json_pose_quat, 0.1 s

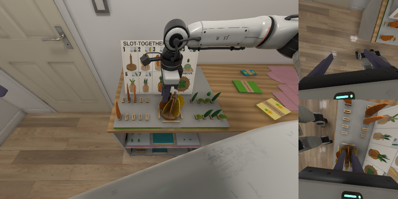R 412 -185 154, 0 0 -100, 96 -30 0, 25. L 435 357 330, 0 0 -100, 0 -100 0, 128. Base. Head -18 52. Camera 141 -23 530, 58 -19 -79, -31 -95 0
{"right": {"position": [0.412, -0.185, 0.154], "rotation": [0.001, 0.805, 0.593, -0.001], "gripper": 0.025}, "left": {"position": [0.435, 0.357, 0.330], "rotation": [0.000, -1.000, 0.000, 0.000], "gripper": 0.128}, "base": [0.000, 0.000, 0.000], "head": [-0.313, 0.911]}

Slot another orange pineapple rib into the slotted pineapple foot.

{"right": {"position": [0.414, -0.183, 0.191], "rotation": [0.001, 0.813, 0.583, -0.001]}}
